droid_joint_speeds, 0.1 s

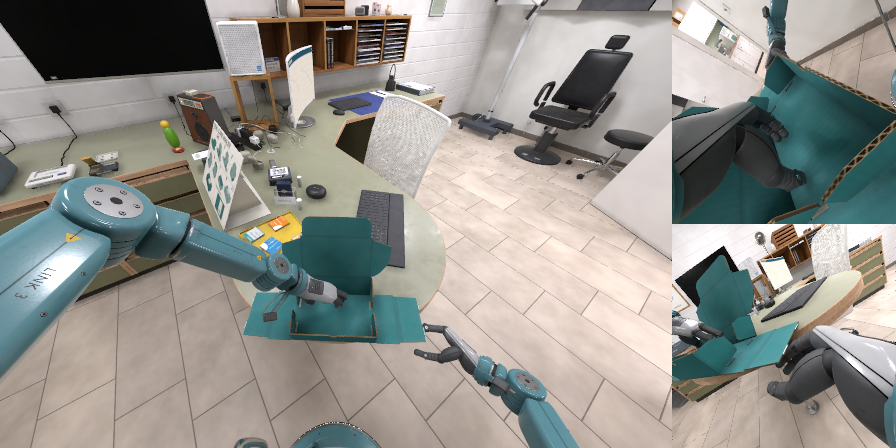R joints -8 17 8 73 109 -59 -36, 354 -216 728, 4 94 -33, 100 -4 0, 24, tips 15 27 124, 21 66 126, 4 66 125. L joints 93 17 -139 89 -11 0 75, 449 36 768, 23 -3 -97, 3 100 -2, 59, tips 13 -9 124, 20 -81 125, 4 -84 125. Torso joints 317. Base. Camera 144 1 1377, 72 1 -70, 1 -100 0

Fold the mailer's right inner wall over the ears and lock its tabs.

[-0.09, -0.03, 0.11, 0.28, 0.14, -0.17, -0.14, 0.71, 0.000, 0.000, 0.000, 0.000, 0.018, -0.001, 0.000, 0.024, -0.003, 0.00, 0.01, 0.00, 0.01, 0.00, 0.00, -0.01, 0.39, 0.000, 0.000, 0.000, 0.000, 0.000, 0.000, 0.000, 0.000, 0.000, 0.000, 0.000, 0.000, 0.00]
